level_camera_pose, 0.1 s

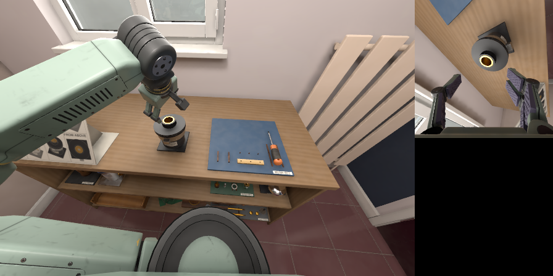R -145 278 394, -19 83 53, -56 35 -75, 90. Base. Camera 521, 0 74 67, 100 0 0
R464569348481583553444535425090 B500500500

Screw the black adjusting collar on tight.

done
